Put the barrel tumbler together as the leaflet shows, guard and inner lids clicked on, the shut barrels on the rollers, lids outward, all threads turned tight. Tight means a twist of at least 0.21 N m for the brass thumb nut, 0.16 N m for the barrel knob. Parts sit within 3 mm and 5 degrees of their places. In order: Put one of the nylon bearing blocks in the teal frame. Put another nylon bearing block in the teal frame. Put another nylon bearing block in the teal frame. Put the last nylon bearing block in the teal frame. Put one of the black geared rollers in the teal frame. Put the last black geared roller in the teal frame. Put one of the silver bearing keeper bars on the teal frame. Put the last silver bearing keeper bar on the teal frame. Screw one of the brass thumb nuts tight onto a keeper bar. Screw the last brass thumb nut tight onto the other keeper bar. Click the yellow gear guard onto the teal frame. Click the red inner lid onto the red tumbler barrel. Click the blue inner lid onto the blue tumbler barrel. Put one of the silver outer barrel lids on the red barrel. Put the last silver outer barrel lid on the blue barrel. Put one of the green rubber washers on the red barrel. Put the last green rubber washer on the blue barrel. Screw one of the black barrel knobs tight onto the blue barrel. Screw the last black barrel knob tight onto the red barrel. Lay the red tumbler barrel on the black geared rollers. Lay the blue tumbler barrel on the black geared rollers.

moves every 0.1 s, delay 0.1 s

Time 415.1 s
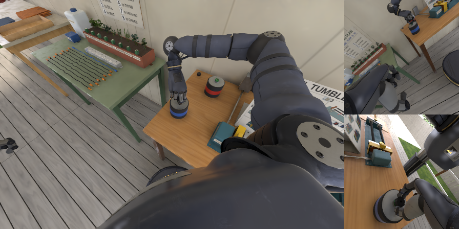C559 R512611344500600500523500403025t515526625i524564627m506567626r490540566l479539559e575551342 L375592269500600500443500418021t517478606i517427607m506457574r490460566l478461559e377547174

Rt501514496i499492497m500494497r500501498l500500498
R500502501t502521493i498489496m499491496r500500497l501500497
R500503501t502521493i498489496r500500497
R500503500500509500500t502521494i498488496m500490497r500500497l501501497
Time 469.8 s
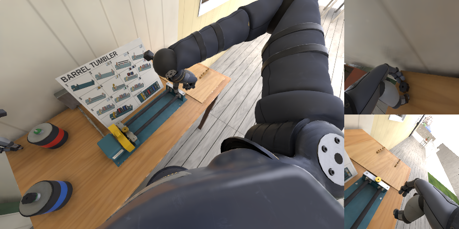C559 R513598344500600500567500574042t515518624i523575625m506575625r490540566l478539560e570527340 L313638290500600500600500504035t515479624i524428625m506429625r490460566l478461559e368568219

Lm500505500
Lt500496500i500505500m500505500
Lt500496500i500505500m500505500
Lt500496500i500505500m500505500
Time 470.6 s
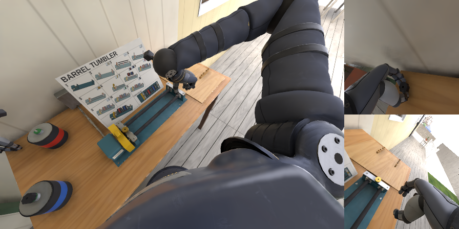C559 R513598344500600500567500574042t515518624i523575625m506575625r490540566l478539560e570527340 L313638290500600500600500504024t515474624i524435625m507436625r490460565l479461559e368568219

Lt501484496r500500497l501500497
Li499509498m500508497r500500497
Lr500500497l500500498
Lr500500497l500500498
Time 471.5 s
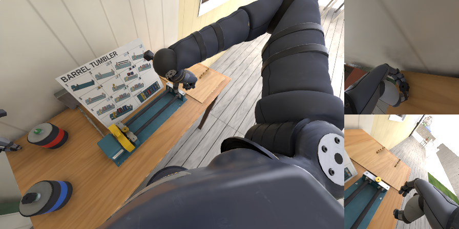C559 R513598344500600500567500574042t515518624i523575625m506575625r490540566l478539560e570527340 L312638290500600500600500504022t515473624i524435625m506436625r490459558l479460552e368568219

hold
hold
L500490500t501484496r499499499l500499499
L502479501
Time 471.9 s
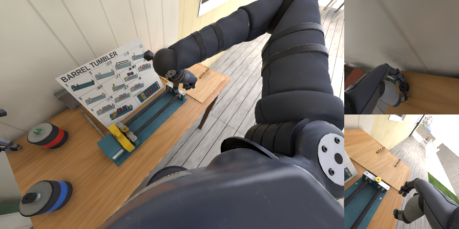C559 R513598344500600500567500574042t515518624i523575625m506575625r490540566l478539560e570527340 L312638290500600500600500504022t515473624i524435625m506437625r490459557l478459551e368568219

L510470503500496500500
L521467505499492500500
L530467508499490500500e499489504
L535470510500488500500
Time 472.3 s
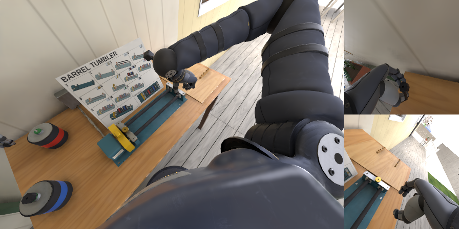C559 R513598344500600500567500574042t515518624i523575625m506575625r490540566l478539560e570527340 L319625292500600500599500511022t515473624i524435625m506437625r490458556l478458551e368565218

L538473511500487500500
L540475511499486499500
L541475511499486499500
L541477512500485500500
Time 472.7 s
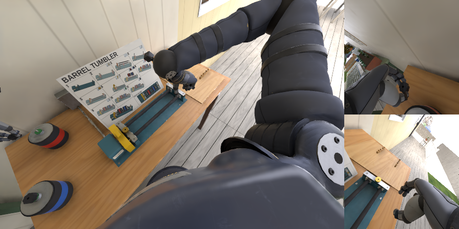C559 R513599344500600500567500574042t515518624i523575625m506575625r490540566l478539560e570527340 L335614297500600500595500531022t515473624i524435625m506437625r490458556l478458551e368563223

L543481512500485500500e504497526
L542485512499485499500e504490527
L530494509499489499500e503488521
L516501505e501492511
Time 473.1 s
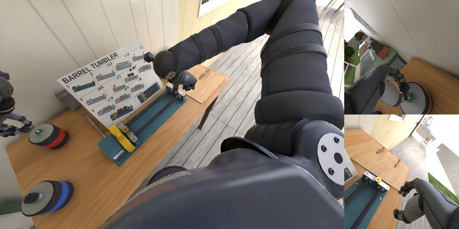C559 R513599344500600500567500574042t515518624i523575625m506575625r490540566l478539560e570527340 L353607302500600500586500550022t515473624i524435625m506437625r490458556l478458551e369562233

L506503501500498499500e500495504
L502501500e500496502
Le500494502
hold
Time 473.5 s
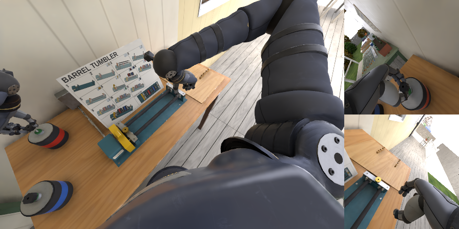C559 R513599344500600500567500574042t515518624i523575625m506575625r490540566l478539560e570527340 L356607302500600500585500553022t515473624i524435625m506437625r490458556l478458551e369558236

hold
L500501499
Le500493501
hold
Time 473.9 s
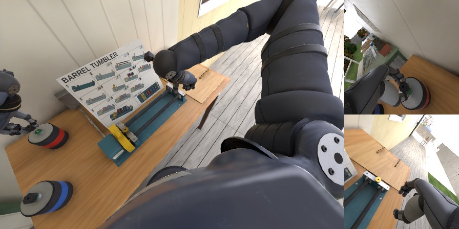C559 R513599344500600500567500574042t515518624i523575625m506575625r490540566l478539560e570527340 L356608302500600500585500553022t515473624i524435625m506437625r490458556l478458551e369558236

hold
hold
L502499498
L504499497
L503504497i498509497m500507498r500499499e499491499
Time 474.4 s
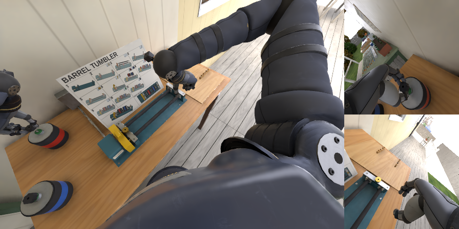C559 R513599344500600500567500574042t515518624i523575625m506575625r490540566l478539560e570527340 L356607302500600500585500553022t515473624i524435625m506437625r490458556l478458551e369557235

L501508499e500491501
Re500500500 L500507500
L501507500e500501501
L500505500
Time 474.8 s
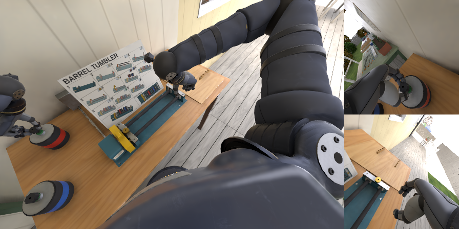C559 R513600344500600500567500574042t515518624i523575625m506575625r490540566l478539560e570527340 L357611301500600500585500553022t515474624i523436625m506437625r490457556l478458550e369556235

L500502500
hold
hold
hold
